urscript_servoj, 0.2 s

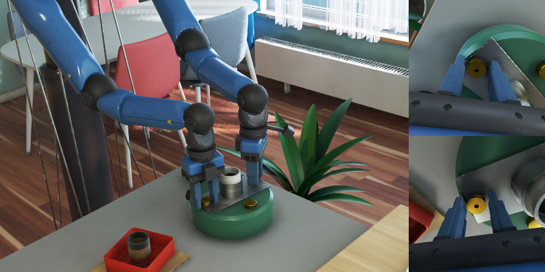R joints -10 34 62 0 -96 28, 622 -121 89, 0 0 -100, 31 95 0, 36. L joints -17 44 44 0 -88 -135, 646 40 90, 0 0 -100, 47 -88 0, 37. Torso joints 757. Base. Camera 1571 -999 912, -65 61 -45, 71 70 -7
servoj([-0.1722, 0.5850, 1.0829, 0.0000, -1.6689, 0.4919]) # right
rq_move(157) # right
servoj([-0.2995, 0.7620, 0.7662, 0.0028, -1.5300, -2.3557]) # left
rq_move(155) # left
set_torso([0.757])
set_base([0.000, 0.000, 0.0000])

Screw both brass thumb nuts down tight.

servoj([-0.1725, 0.5854, 1.0843, -0.0006, -1.6708, -0.0053]) # right
servoj([-0.2993, 0.7551, 0.7814, 0.0035, -1.5367, -1.8586]) # left
set_base([0.000, 0.000, -0.0003])
